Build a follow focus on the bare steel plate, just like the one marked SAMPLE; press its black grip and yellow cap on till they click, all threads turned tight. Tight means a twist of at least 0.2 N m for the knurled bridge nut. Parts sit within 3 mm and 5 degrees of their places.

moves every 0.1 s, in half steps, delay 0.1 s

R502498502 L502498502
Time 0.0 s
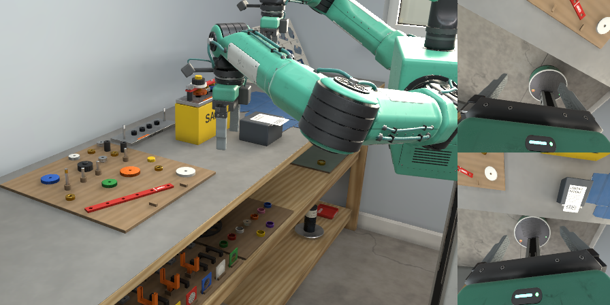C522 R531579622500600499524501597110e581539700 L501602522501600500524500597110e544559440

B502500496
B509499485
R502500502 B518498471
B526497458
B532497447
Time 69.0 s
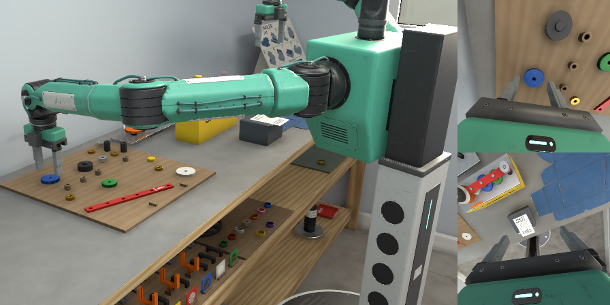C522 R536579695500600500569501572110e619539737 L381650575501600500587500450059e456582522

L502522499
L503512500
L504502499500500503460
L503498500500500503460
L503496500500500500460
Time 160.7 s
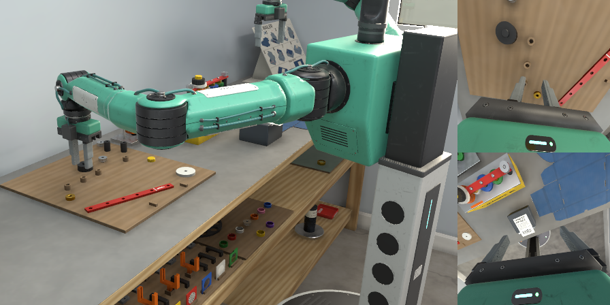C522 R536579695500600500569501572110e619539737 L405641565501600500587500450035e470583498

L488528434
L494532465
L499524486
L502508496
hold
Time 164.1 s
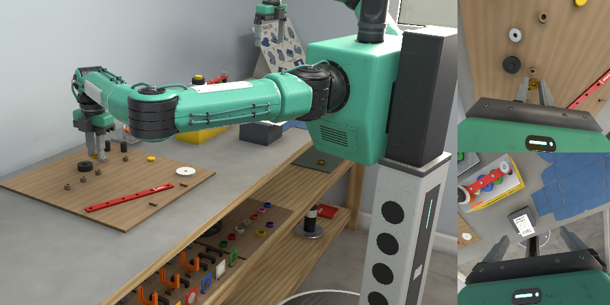C522 R536579695500600500569500572110e619539737 L412641589500600500587500450022e462583510

L532482620
Re497500500 L532482620e466490598
L534482619500500500500e471486602
L534482619
L534484619
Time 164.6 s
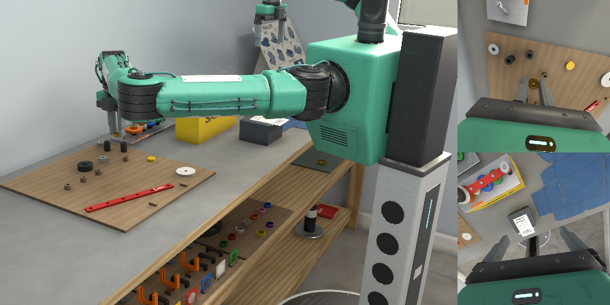C522 R536579695500600500569500572110e619539736 L420637622500600500587500450022e452581535

L534484619
L534486619
L534488622e503490618
L532490620
L534490619
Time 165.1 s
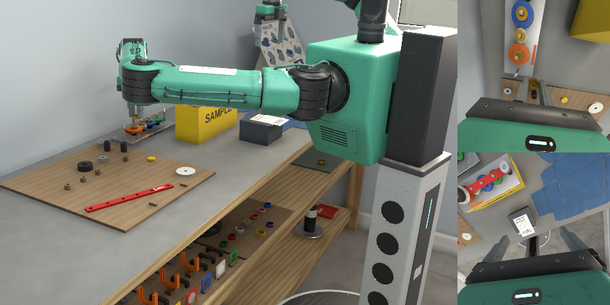C522 R536579695500600500569500572110e619539736 L429634656500600499587500450022e450579565

L534496619
L532502616
L527514600e539504608
L523526578
L512532546
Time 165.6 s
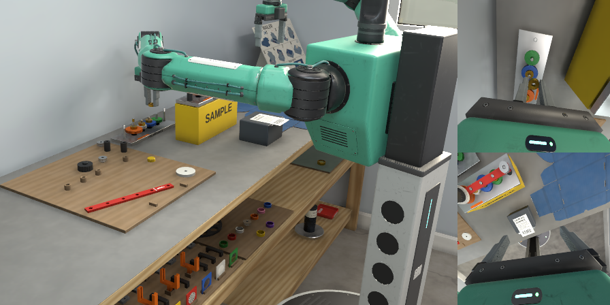C522 R536579695500600499569501572110e619540736 L437635688500600499587500450022e458579597

L504534519502500499500
L501524502
L502508499
hold
L502498499
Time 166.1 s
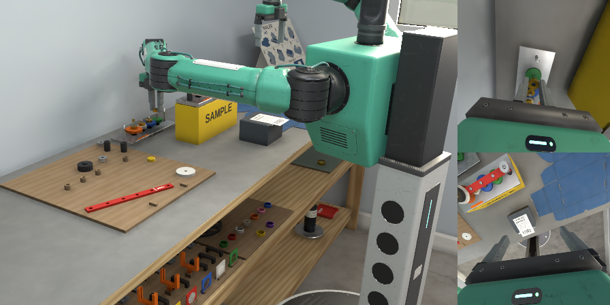C522 R536579695500600499569501572110e619540736 L439642695500600500587500450022e461583604

hold
hold
hold
hold
L501498494
hold
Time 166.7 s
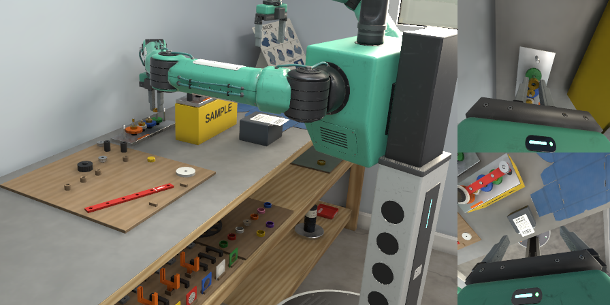C522 R536579695500600499569501572110e619540736 L439642695500600500587500450022e461583604

hold
L500498497
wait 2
L503500498
L504504502
L505508504
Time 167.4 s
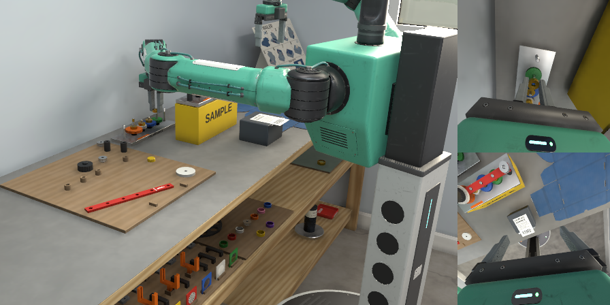C522 R536579695500600499569501572110e619540736 L439642695500600500587500450022e461583603

L504508502
L502508499
L500508497
L500508497
L502508499
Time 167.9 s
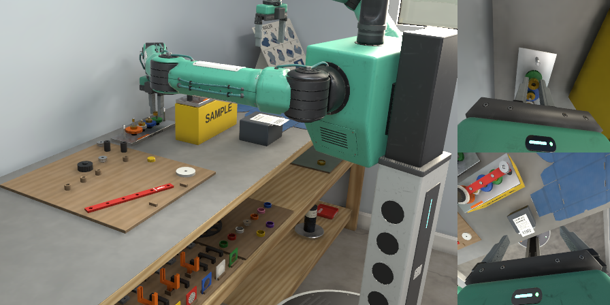C522 R536579695500600499569501572110e619540736 L439645695500600500587500450022e461585604

L502508499
L502508499
L503508498
L503508498
L500508497
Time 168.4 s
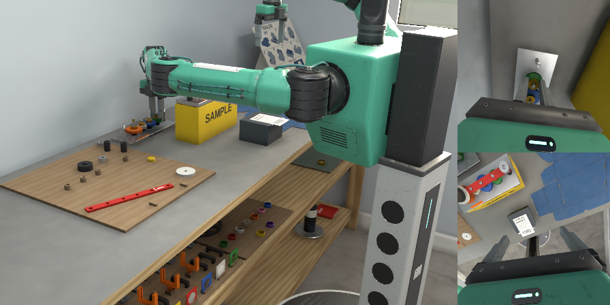C522 R536579695500600499569501572110e619540736 L439648695500600500587500450022e461586605

hold
L502502499
hold
hold
L502498499
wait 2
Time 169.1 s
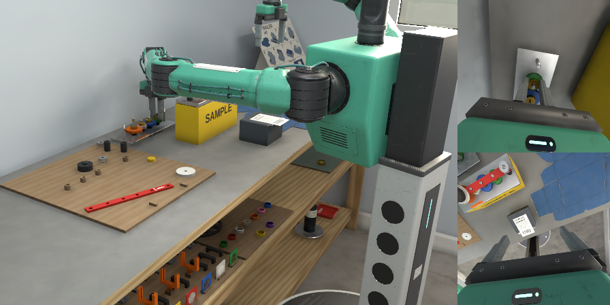C522 R536579695500600499569501572110e619540736 L439649695500600500587500450022e461587605

hold
L500498497500500500510
hold
hold
hold
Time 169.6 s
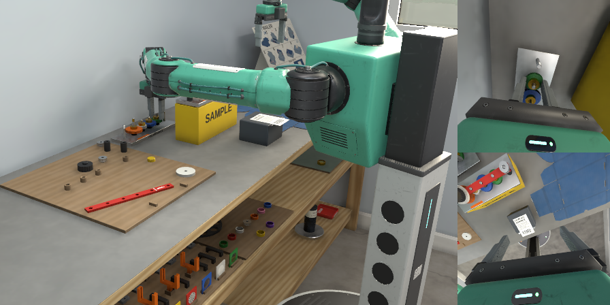C522 R536579695500600499569501572110e619540736 L439649695500600500587499450032e461587605

L503496498
L502474493
L498450484
L489438451
L478438414
L468456387e463478393
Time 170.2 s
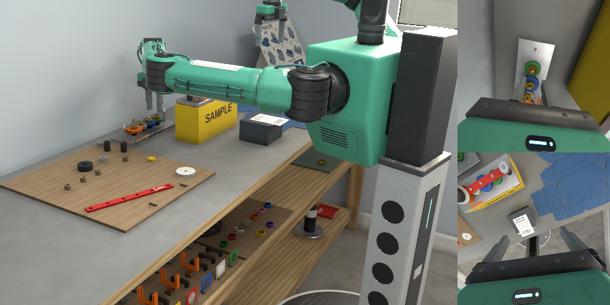C522 R536579696500600499569501572110e619540736 L437639688500600500587500450032e459583599

L465476376500500500500e467488385
L466490374e475494386
L466494374
L467498372
L467502375
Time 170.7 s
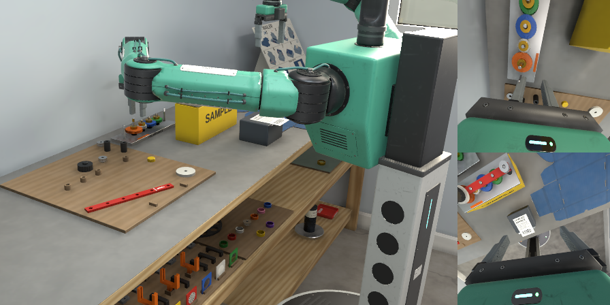C522 R536579695500600499569501572110e619540736 L427634655500600500587500450032e450580567

L473518390
L479528416e506508431
L487536450
L495540476
L501528492
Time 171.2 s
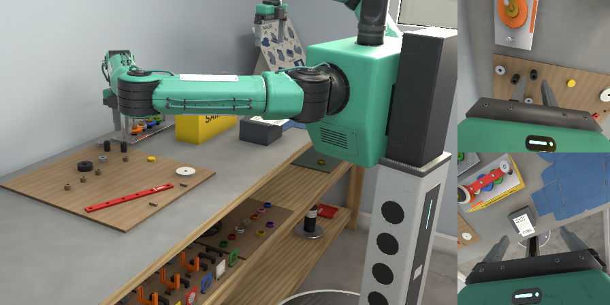C522 R536579695500600500569501572110e619540736 L421641632501600500587500450032e451582544

L500508497
L502498499
hold
hold
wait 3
L504496502
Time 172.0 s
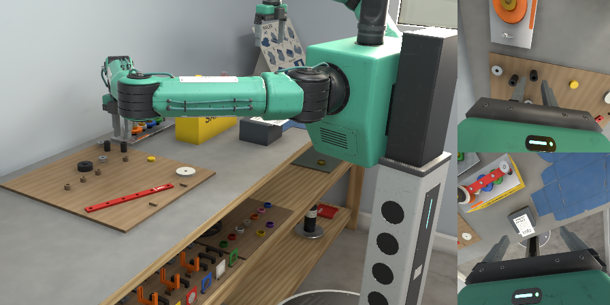C522 R536579695500600500569501572110e619540736 L421644631501600500587499450032e451584543

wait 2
L503498500
hold
Re498492504 L503500500e499492506
L503514500
L503530500
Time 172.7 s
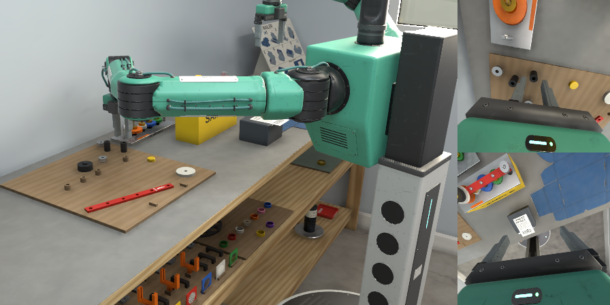C522 R536579695500600500569500572110e619539736 L421644632501600500587499450032e451583543

L503538500
L502532499
L502520499
L503506500
hold
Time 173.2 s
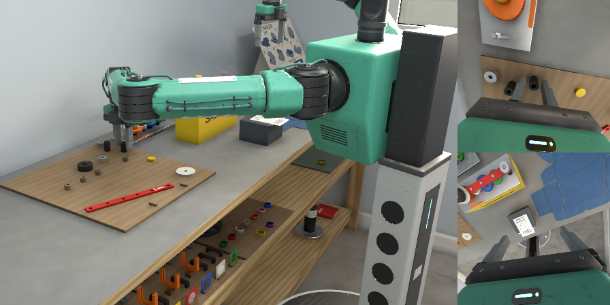C522 R536579695500600500570501572110e619539736 L421652632501600500587499450032e451586544

hold
L502498499501500502467
hold
hold
hold
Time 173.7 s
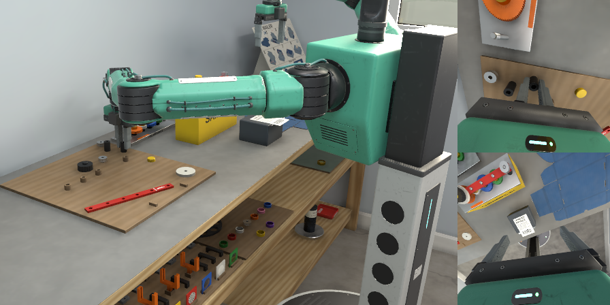C522 R536579695500600500569501572110e619539737 L421653632500600500587500450019e451586543

L503494500
L502474503
L501450512
L496436538
Re497500500 L492434566e493472575
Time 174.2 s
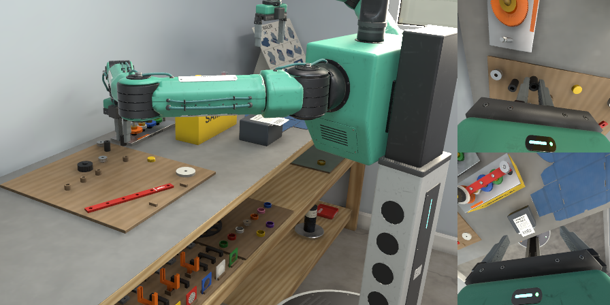C522 R536579695500600500569500572110e619539736 L420646634500600501587500450019e451585544

L489446586
L487462590
L491484569
L495502544
L497506520
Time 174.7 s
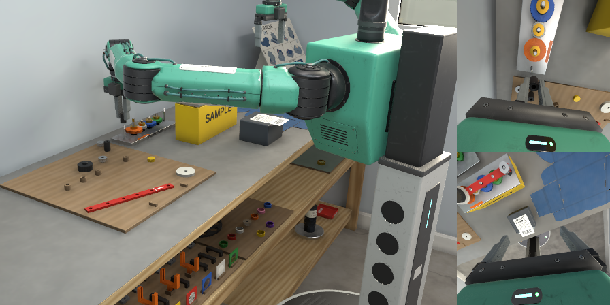C522 R536579695500600499569501572110e619538736 L417636655500600500587500450019e450580565

L502502506500500500500
L502498499
hold
hold
hold
L503502500
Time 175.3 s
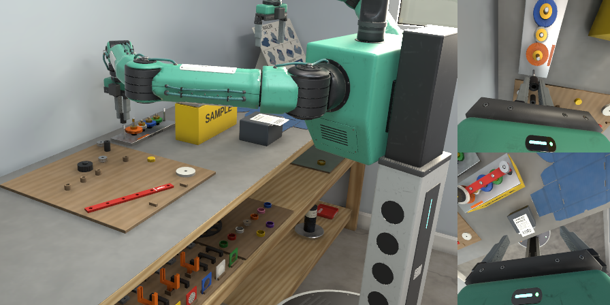C522 R536579695500600500569501572110e619538736 L417637656500600500587500450019e450581569

L503506500
L503508500
L503510500
L503510498
L503508498
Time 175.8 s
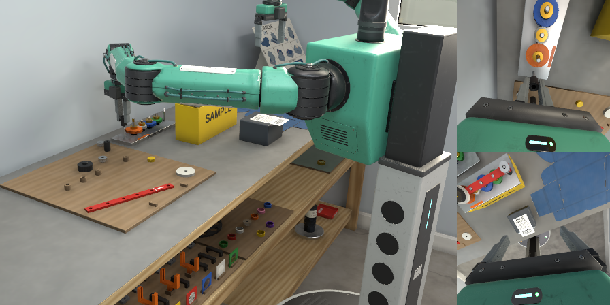C522 R536579695500600500569501572110e619538736 L417639657500600500587500450019e450582569

L502508499
L503510500
L503510500
L503508500
L502506499
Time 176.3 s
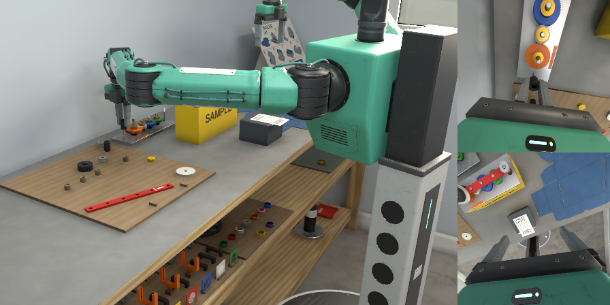C522 R536579695500600500569501572110e619538736 L417643656500600500587500450019e450583569

L502508499
L502508499
L503508500
L503510500
L502510499
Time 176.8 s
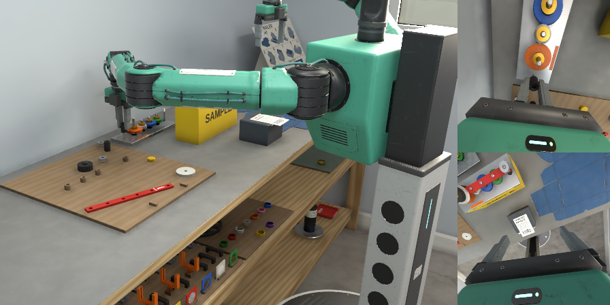C522 R536579695500600500569501572110e619538736 L417645656500600500587500450019e450585569

L502508499e500500510
L502508499
L503508500
L502508499
L502510499
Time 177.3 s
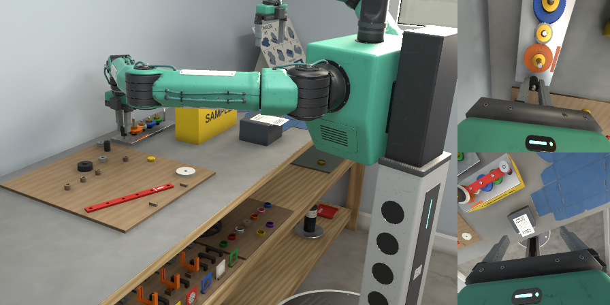C522 R536579695500600500569501572110e619539736 L417649656500600500587500450019e450585569

L503510500
L503508500
L502508499
hold
L502502499
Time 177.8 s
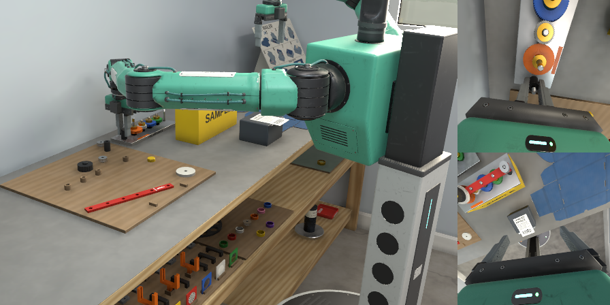C522 R536579695500600500569501572110e619539736 L417651656500600500587500450019e450587570

hold
hold
L502498499
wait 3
L502498499500500500510
hold
hold
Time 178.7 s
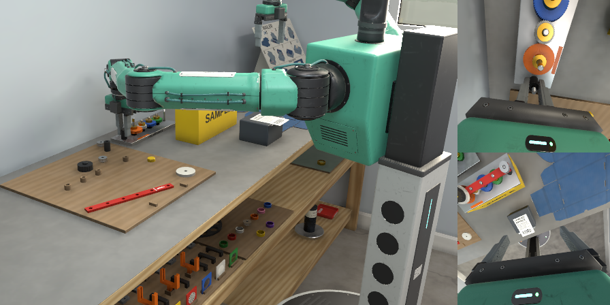C522 R536579695500600500569501572110e619539736 L417651656500600500587500450024e450587569

hold
L503496500
L503482500
L502466496
L497456480501498502500
L489456458500496500503
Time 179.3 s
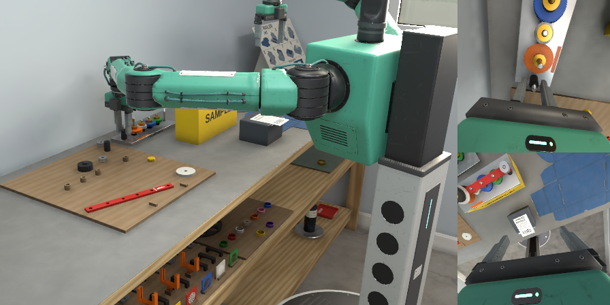C522 R536579695500600500569501572110e619539736 L417648656500600500587500450029e450585569

L478466437500494500500
L472476426500492500500
L473488423500492500500e499494446
L476496431500492500500e500496450
L484508452e500504470
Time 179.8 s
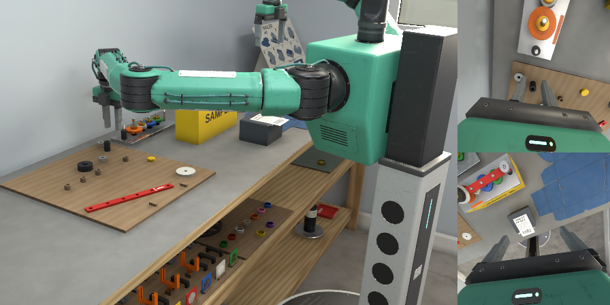C522 R536579695500600500569501572110e619538736 L410640640500600500590500456032e450582554

L495518476e500508490
L500514493
L500506497
hold
hold
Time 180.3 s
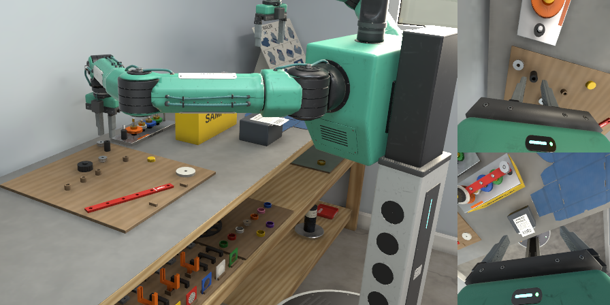C522 R536579695500600499569501572110e619539736 L408644633500600500590500457032e450583549

hold
L502514499
L500532497
L503538498500498500500
L503532498
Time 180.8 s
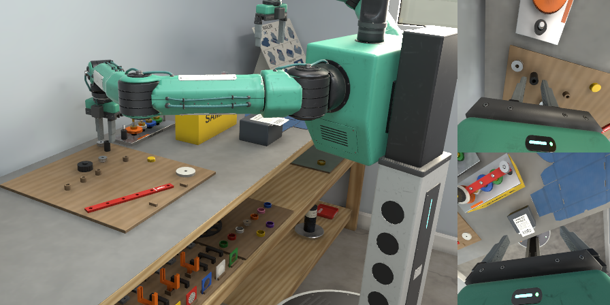C522 R536579695500600500569501572110e619539736 L407649632500600500591500458032e450585549

L503518500
L503506500500500500468
hold
hold
hold
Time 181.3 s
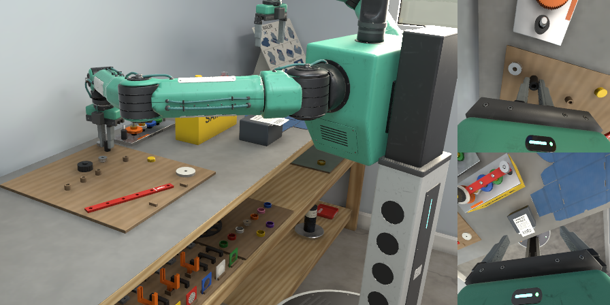C522 R536579695500600500569501572110e619539736 L408653632500600500591500458019e450587550

L503492500
L504472502
L506450508
L517432530500502500500
Re497500500 L533424555e497468547
L544434579498504501500e499468568
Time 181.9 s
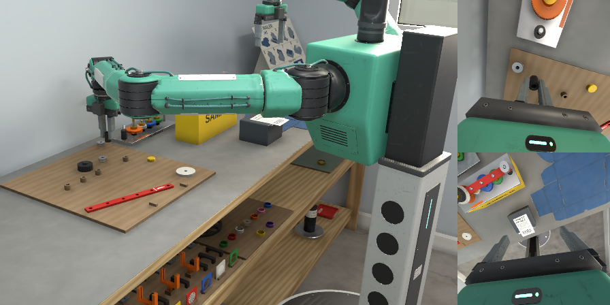C522 R536579695500600500569500572110e619539736 L409643635500600500591500458019e450584551

L551452595e503478580
L554466599500504500500
L554472599
L555476601500504500500
L555484601e521490599
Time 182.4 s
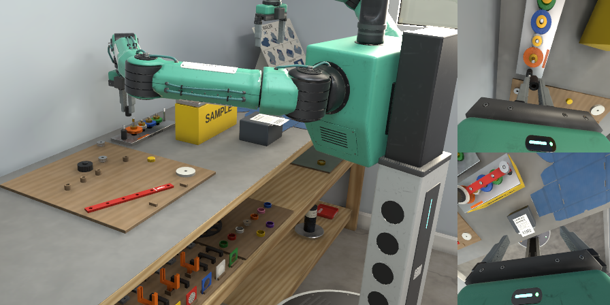C522 R536579695500600499569501572110e619539736 L422631661500600500589500455019e451578572

L557490603501504502500e526494598
L555492604503504500500e533496600
L554500602
L553506598500504500500
L547514583
